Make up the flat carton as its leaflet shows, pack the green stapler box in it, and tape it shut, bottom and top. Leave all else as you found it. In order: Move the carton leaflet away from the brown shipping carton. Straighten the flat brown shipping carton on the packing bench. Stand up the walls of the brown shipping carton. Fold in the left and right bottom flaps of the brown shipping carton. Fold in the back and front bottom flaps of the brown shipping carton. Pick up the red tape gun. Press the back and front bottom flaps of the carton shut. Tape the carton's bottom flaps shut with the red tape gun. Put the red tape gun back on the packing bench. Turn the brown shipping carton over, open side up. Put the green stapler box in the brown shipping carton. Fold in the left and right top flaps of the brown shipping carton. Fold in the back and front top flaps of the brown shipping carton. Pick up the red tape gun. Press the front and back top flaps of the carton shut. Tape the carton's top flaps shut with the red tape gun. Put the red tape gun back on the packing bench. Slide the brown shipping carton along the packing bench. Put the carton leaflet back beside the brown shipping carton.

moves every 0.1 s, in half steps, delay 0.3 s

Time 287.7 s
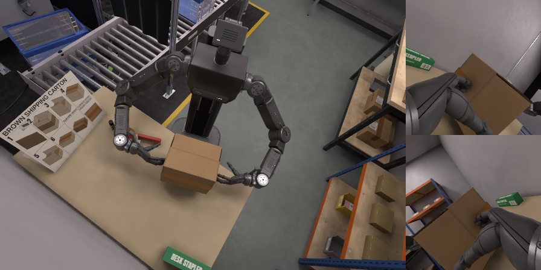C561 R495761356596507528528493404081t513489603i518583605m504587605r489590602l477586586e444753441 L572761338426507567567507574080t512510603i518410604m503406604r489410602l476412586e655754392

R509494496574512476500 L490496500577490488500m500499501
R508494490574510476500 L489496496577490488500m500500501
R509494486575510478500m501504500 L487494491577492486500m500501501
R506492484575508478500 L487494489577492486500m500501501
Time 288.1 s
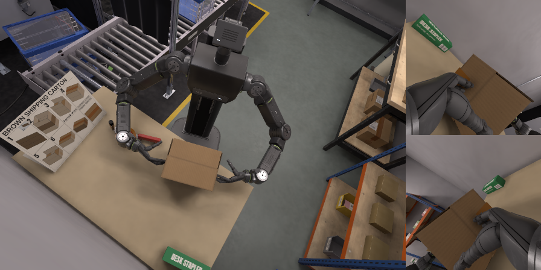C561 R496760356597485517521529407081t513489603i518588605m503592604r489590602l477586586e442752445 L571760338420484557559471575080t512510603i518414605m504406604r489410602l476412586e658752395

R506494480577506477500m502500501 L486494485577494486500
R503494477576504476500m502498501 L487494480579494485500
R502496473576504476500m501496502 L486496477579496485500m499498501
R501498471576502476500m500495502 L485498473579498485500
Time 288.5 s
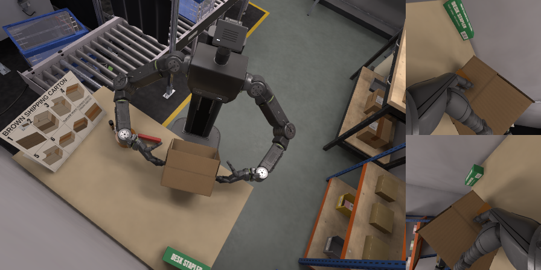C561 R495759353596471501520562424081t513489603i518587605m503597604r489590602l477586586e439747445 L570759335415470543551438559080t512510603i518415605m504410605r489410602l476412586e661747393

R501504469574502476500m500495502e499478453 L487506472579498487500e480478458
R498512467574500476500m500496502 L487512470579498487500m500496500
R498522466574500474500 L486524468580500489500
R498534466575500472500m499500501 L486534468578500492500m500495500
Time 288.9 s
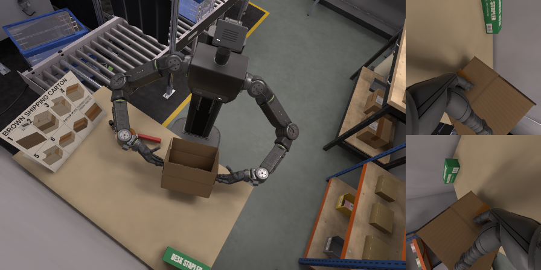C561 R494759348592463484527586456081t513489603i518587605m504592605r489590602l477586586e438742440 L569759330411463526543415529080t512511603i518415605m503412606r489410602l476412586e660742388

R498542466569500471500 L486542468574500492500
R499546469562502475500 L487548472567498494500m499497500
R501544477545502481500m499504500 L490546482550498496500
R503540487530502487500m499506499 L491540490533498500500
